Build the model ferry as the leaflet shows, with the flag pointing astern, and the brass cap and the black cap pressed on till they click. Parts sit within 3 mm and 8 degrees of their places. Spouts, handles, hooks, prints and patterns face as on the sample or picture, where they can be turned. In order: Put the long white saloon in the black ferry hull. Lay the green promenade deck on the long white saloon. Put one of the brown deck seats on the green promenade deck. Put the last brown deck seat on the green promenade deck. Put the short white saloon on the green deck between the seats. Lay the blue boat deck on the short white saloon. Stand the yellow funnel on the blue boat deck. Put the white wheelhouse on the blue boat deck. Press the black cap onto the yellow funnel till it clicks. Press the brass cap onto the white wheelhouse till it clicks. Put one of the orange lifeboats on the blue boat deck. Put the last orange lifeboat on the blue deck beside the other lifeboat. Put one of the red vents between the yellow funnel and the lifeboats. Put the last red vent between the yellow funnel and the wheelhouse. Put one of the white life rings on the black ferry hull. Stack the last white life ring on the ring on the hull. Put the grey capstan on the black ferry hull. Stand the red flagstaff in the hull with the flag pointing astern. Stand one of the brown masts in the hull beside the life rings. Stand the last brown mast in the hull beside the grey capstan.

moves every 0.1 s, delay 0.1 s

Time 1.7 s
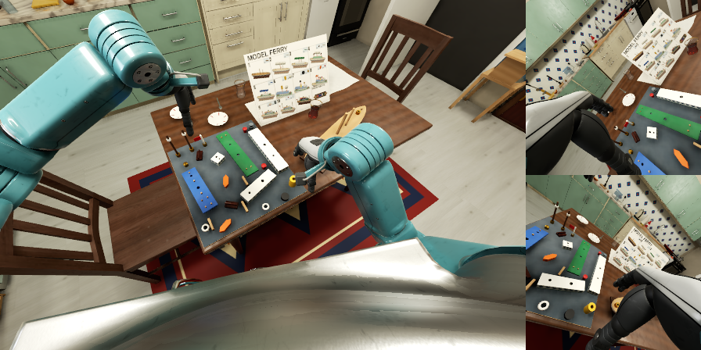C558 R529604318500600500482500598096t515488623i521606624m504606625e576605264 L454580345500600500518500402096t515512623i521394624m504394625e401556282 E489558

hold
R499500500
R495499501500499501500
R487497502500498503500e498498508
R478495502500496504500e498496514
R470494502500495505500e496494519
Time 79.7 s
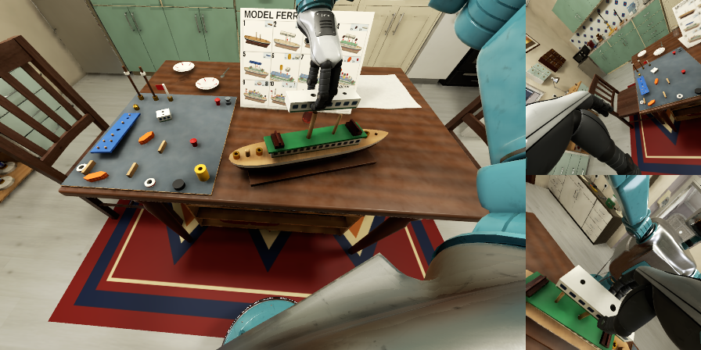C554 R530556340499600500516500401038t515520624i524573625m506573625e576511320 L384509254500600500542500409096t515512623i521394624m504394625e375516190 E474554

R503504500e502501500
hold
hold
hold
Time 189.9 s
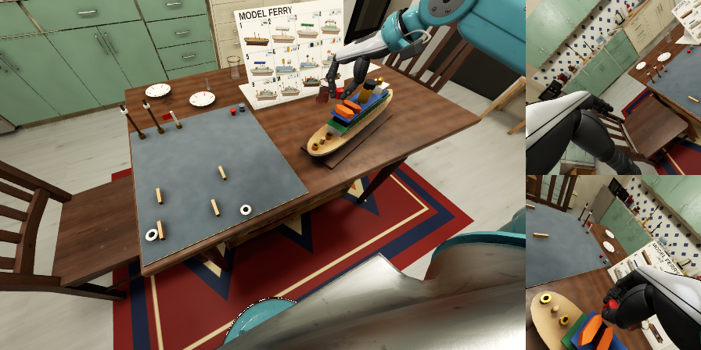C554 R555564360500600502429499570007t515535624i524556625m507558625e621534291 L384509254500600500542500409096t515512623i521394624m504394625e375516190 E474554

R532508510500506499500
R518515506500503500500
R507515502
R502508501
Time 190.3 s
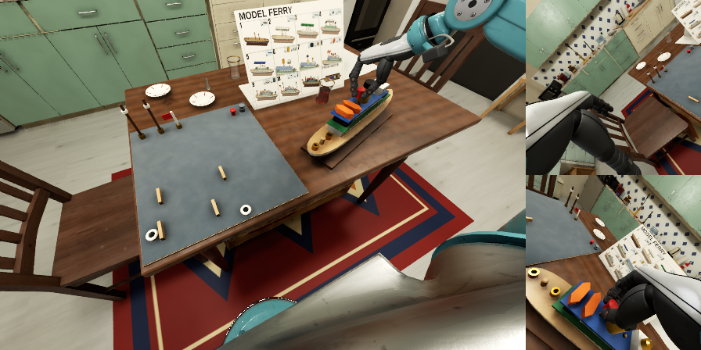C554 R566569363501600503434498575007t515535624i524556625m507558625e623533287 L384509254500600500542500409096t515512623i521394624m504394625e374516190 E474554

R500502500
Rt501510497m499494497
hold
hold
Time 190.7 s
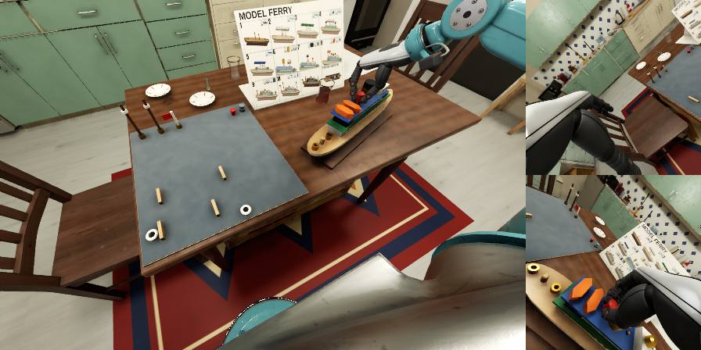C554 R566570363501600503434498575007t515535624i524556625m506558625e623533286 L384509254500600500542500409096t515512623i521394624m504394625e375516190 E474554

hold
hold
R499499500
hold
hold
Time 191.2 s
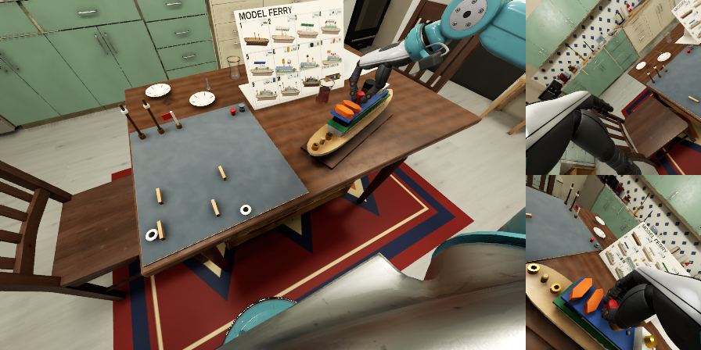C554 R566570363501600503434498575006t516535624i524556625m506557625e623533287 L384509254500600500542500409096t515512623i521394624m504394625e375516190 E474554

hold
R501501500501500500500
R501502501503500500500
R501502501504500501500
R500503500504500501500
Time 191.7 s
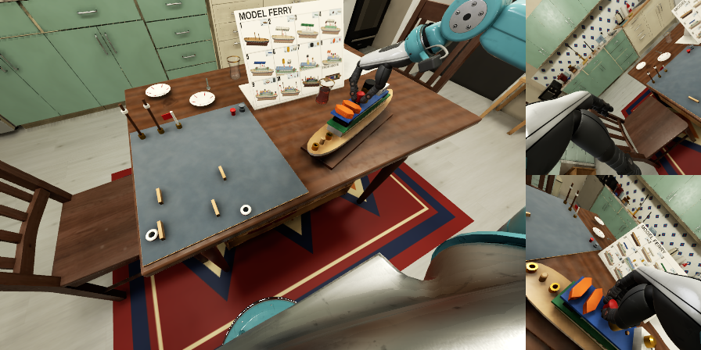C554 R566570364500600506434495575006t516535624i524556625m506557625e624533285 L384509254500600500542500409096t515512623i521394624m504394625e374516190 E474554

R500505500
R500506500
R500507500
R500507500
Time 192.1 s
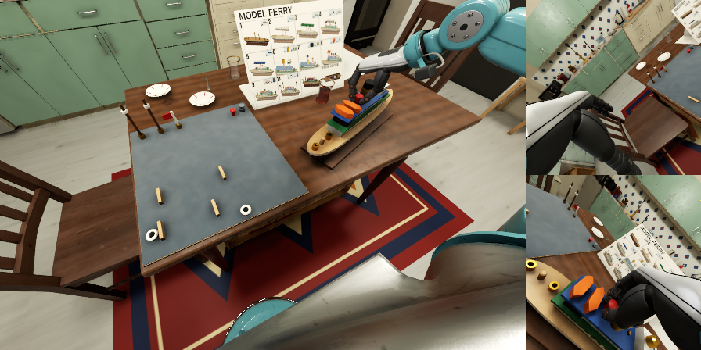C554 R566572364500600508434494575006t516535624i524556625m506557625e624533284 L384509254500600500542500409096t515512623i521394624m504394625e375516190 E474554

hold
R500502500
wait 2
Rt500505499i499497499m500497499
Rt500499500i500499500m500499500
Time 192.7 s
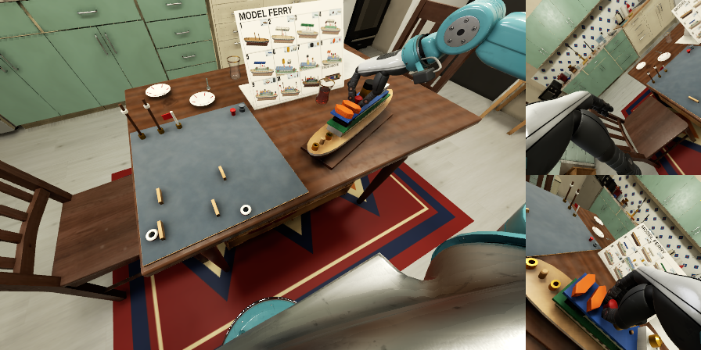C554 R566573364500600508434494575006t516535624i524556625m506557625e624533284 L384509254500600500542500409096t515512623i521394624m504394625e375516190 E474554

Ri500501500m500501500
Rt500498500i500502500m500502500
Rt500498500i500503500m500502500
Rt500496500i500503500m500503500
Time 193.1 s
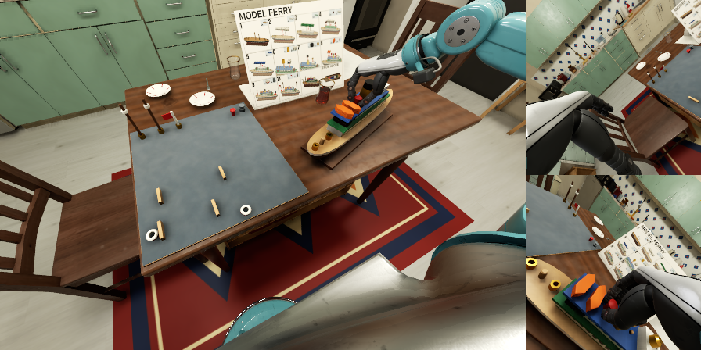C554 R566573364500600508434494575009t516534624i524558625m506559625e624533284 L384509254500600500542500409096t515512623i521394624m504394625e375516190 E474554

Rt500492501i500508500m500507500
Rt500490501
Rt500490501m500504500
Rt500491501
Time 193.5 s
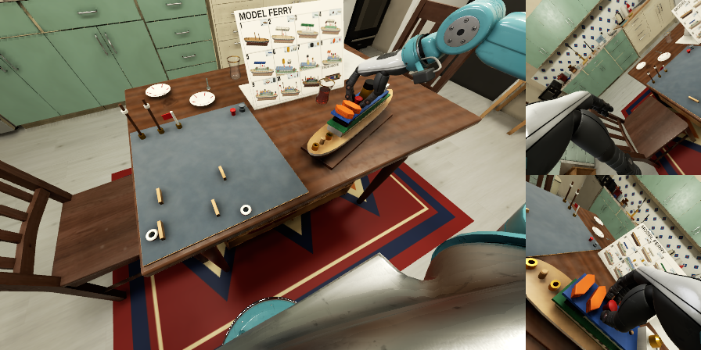C554 R566573364500600509434494575022t515529624i524566625m506566625e624533284 L384509254500600500542500409096t515512623i521394624m504394625e375516190 E474554

Rt500492501
hold
hold
hold
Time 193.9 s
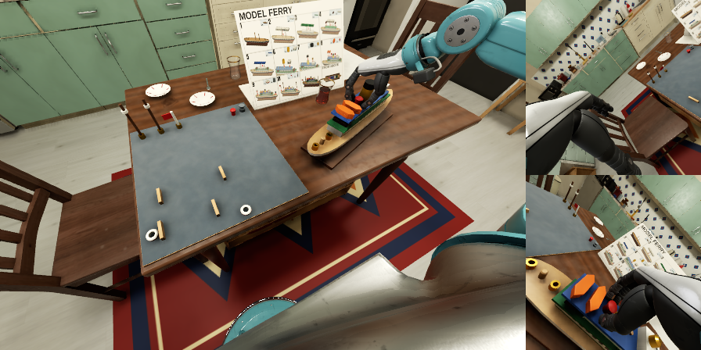C554 R566573364500600508434494575026t515525624i524566625m506566625e624533284 L384509254500600500542500409096t515512623i521394624m504394625e375516190 E474554

R500494500t500496501
R500480500
R492471503500501500500t499500500i500502500m501502500
R479473507t500504500
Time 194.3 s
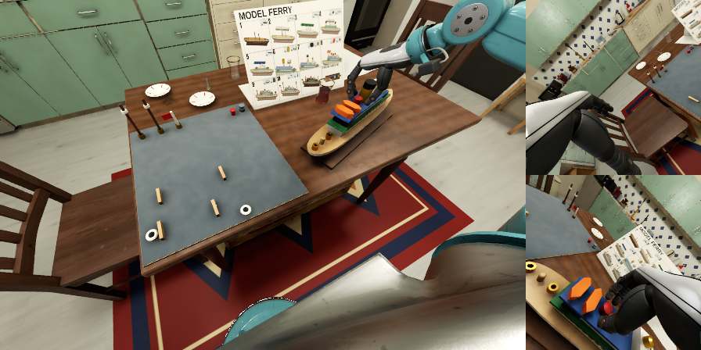C554 R566568364500600508434494575030t515521625i524566625m506566625e624533284 L384509254500600500542500409096t515512623i521394624m504394625e374516190 E474554

R465487512499503500500
R455503515499504500500e477508535
R450514516499504500500e472507536
R449517517499504500500e469507535
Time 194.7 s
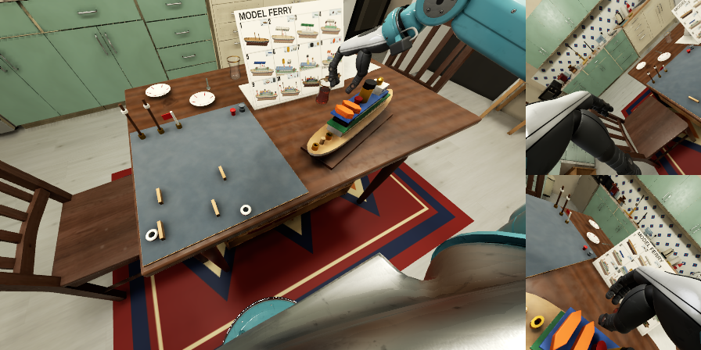C554 R551565369501600507437495578028t515525625i524568625m507568625e617535296 L384509254500600500542500409096t515512623i521394624m504394625e374516190 E474554

R449518517499504501500e467508533
R449518517499504501500
R450518516499504500500 L500500500
R450518516499504500500
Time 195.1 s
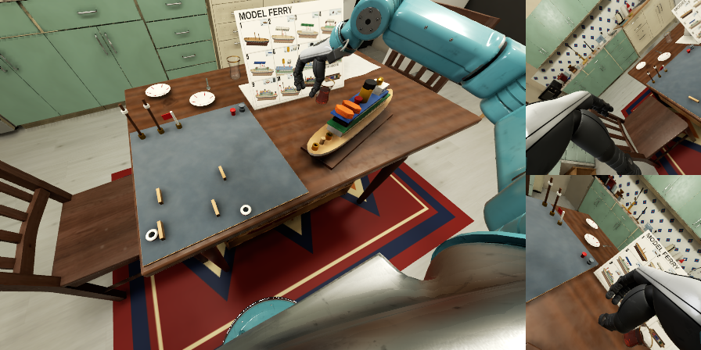C554 R527573377501600504443497582028t515525625i524568625m507568625e599540313 L384509254500600500542500409096t515512623i521394624m504394625e375516190 E474554

R449518516500504501500
R449518517500505501500
R450518517499505500500
R450518517499504500500
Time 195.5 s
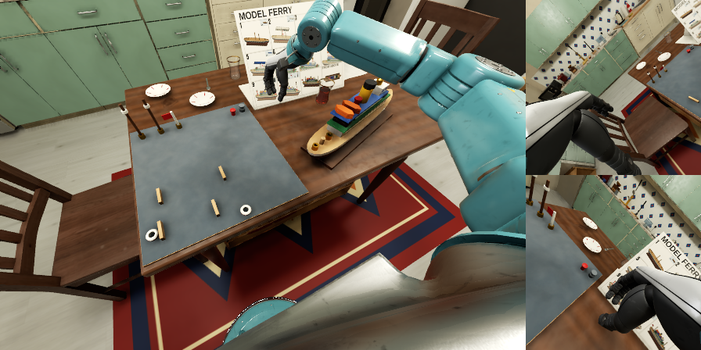C554 R506581384500600502448498586028t515525625i524568625m507568625e579543323 L384509254500600500542500409096t515512623i521394624m504394625e374516190 E474554

R450517516499504500500
R450518516499504501500
R451517516500504501500e443501503
R455516515500504500500
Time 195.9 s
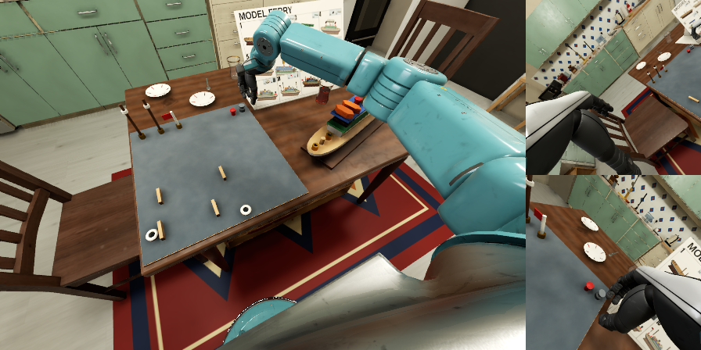C554 R488587390500600500453500588028t515525625i524568625m507568625e562545326 L384509254500600500542500409096t515512623i521394624m504394625e374516190 E474554

R464514513500503500500
R476515509
R488513505501501501500
hold
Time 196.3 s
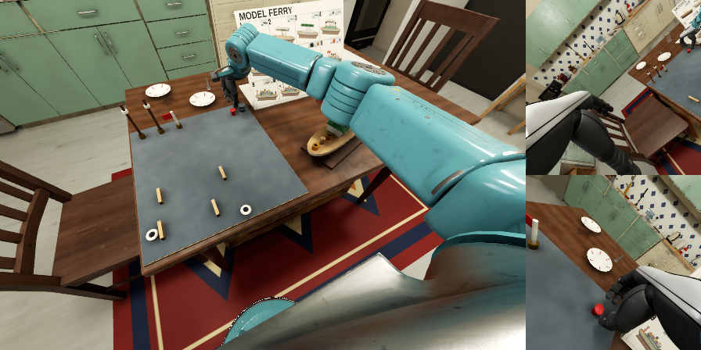C554 R475594395500600500456500590028t515525625i524568625m507568625e540546325 L384509254500600500542500409096t515512623i521394624m504394625e375516190 E474554

hold
R501500500500500500500
hold
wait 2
R499507501
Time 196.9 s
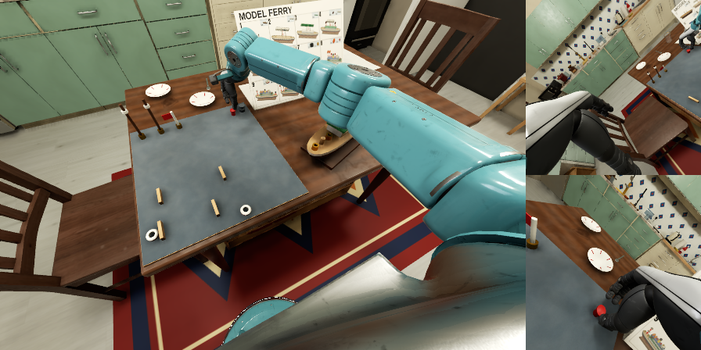C554 R475594395500600500456500590028t515525625i524568625m507568625e540546325 L384509254500600500542500409096t515512623i521394624m504394625e374516190 E474554

R499514501
R499516500
R500513500t500505499i500497500m500498500
R501512500t500507499i500494500m500495500
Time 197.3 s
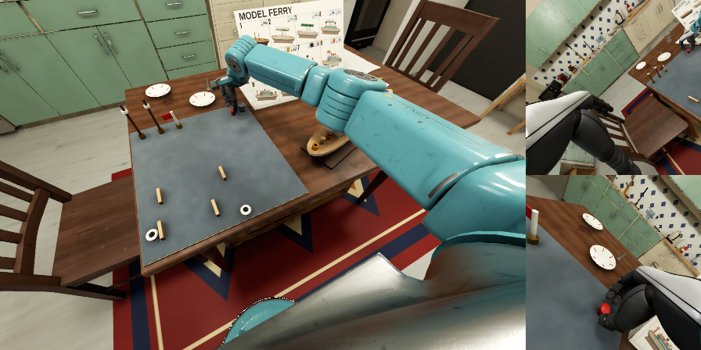C554 R474599395500600500456500590028t515525625i524568625m507568625e539549324 L384509254500600500542500409096t515512623i521394624m504394625e374516190 E474554

R500512500
Rt500504500i500494500m500495500
Rt500503500i500494500m500495500
R500500500t500503500i500494500m500495500
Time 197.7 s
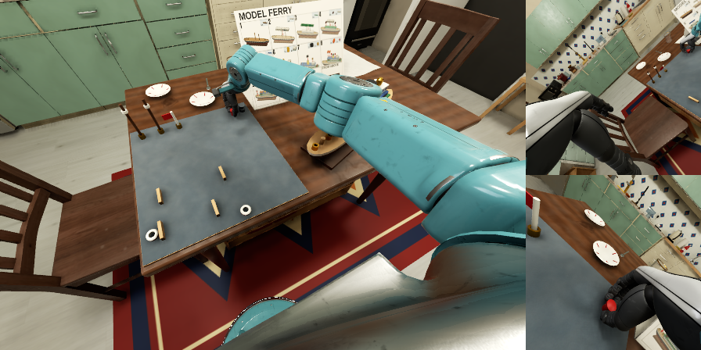C554 R474603395500600500456500590015t515532624i524561626m507563625e538550323 L384509254500600500542500409096t515512623i521394624m504394625e374516190 E474554

Rt500503500i499494500m500495500
Rt500501500i499494500m500495500
Ri499498499m499499499
Rt500507498i499497498m499498499
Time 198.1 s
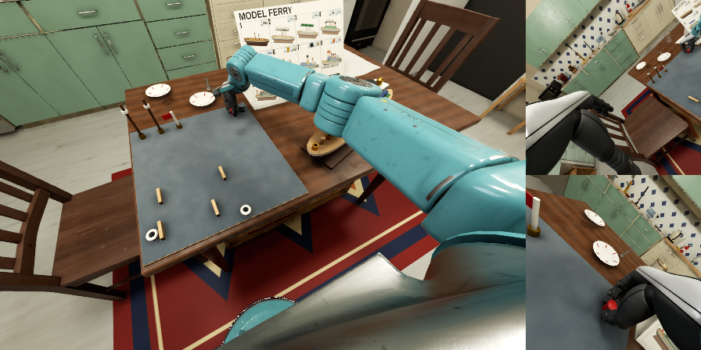C554 R474603395500600500456500590009t515532625i524556626m507558626e538551323 L384509254500600500542500409096t515512623i521394624m504394625e374516190 E474554

Rt501512496i499497498m499497498
Rt501513496i499496498m500496498
Ri499495499m500495498
Rt501510497m500494497
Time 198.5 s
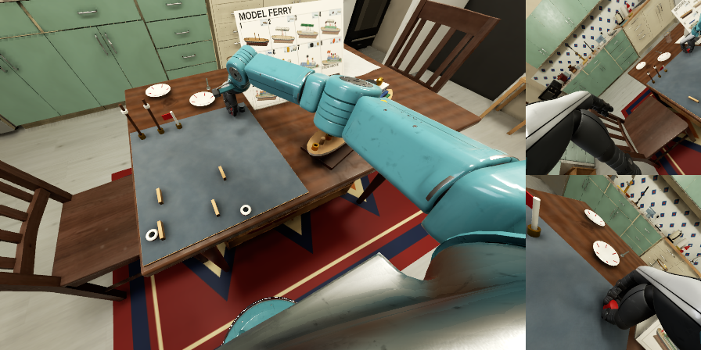C554 R474603395500600500456500590007t515535624i524555625m506558625e538551323 L384509254500600500542500409096t515512623i521394624m504394625e374516190 E474554

R501491500i499495498
R502476500
R513466503500499500500
R532467506500497500500
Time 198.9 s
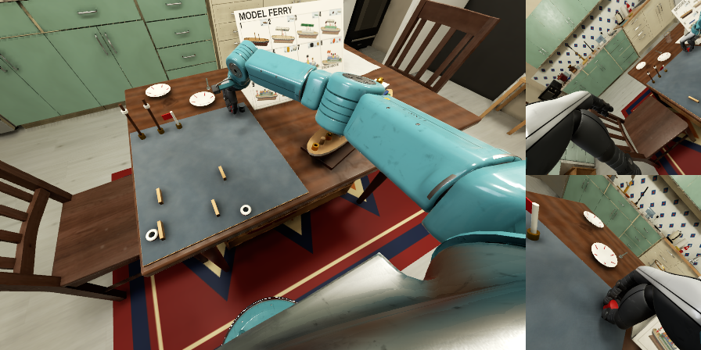C554 R475599395500600500456500590006t515535624i524555625m506558625e539549324 L384509254500600500542500409096t515512623i521394624m504394625e375516190 E474554

R547473509500494500500e545488508
R554478509500493500500
R555481507499493499500
R556481505499494499500
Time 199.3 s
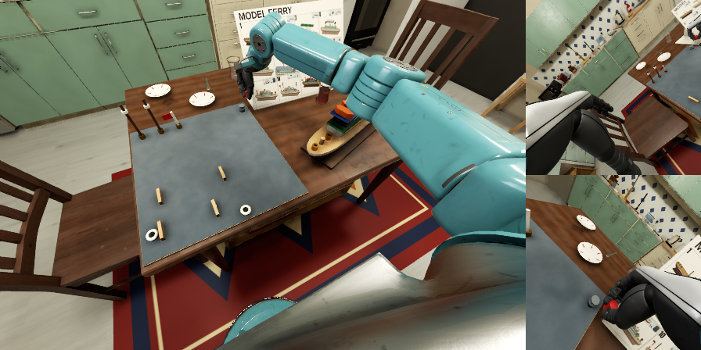C554 R494586398500600501449499586006t515535624i524555625m506558625e561544327 L384509254500600500542500409096t515512623i521394624m504394625e374516190 E474554

R556481503500494500500
R556481500500493500500
R556481497499493500500
R556481494499493499500
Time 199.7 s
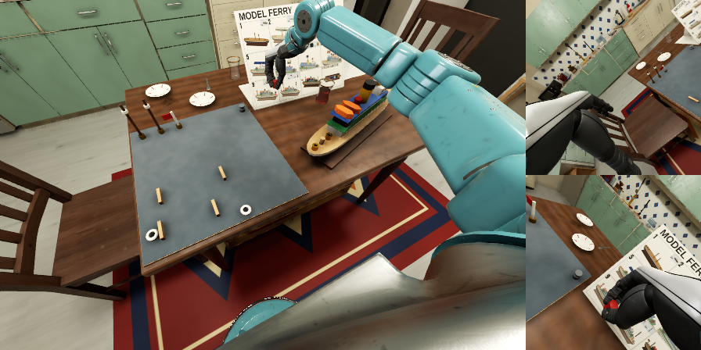C554 R518578399500600501441500581006t515535624i524555625m506558625e578542323 L384509254500600500542500409096t515512623i521394624m504394625e374516190 E474554

R555481491500494499500t500510497i499496499e540490486
R555481490500494500500
R555481487499494500500
R554481484499493500500
